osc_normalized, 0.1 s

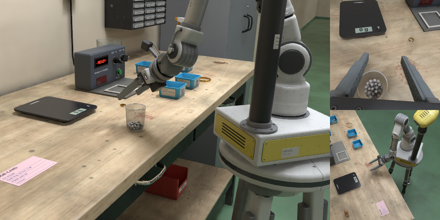R 267 362 96, 70 37 -62, 47 -88 0, 66. Camera -816 672 427, 88 -34 -32, -35 -94 4

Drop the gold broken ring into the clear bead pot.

[0.142, -0.021, -0.021, 0.000, -0.005, -0.002, -0.53]
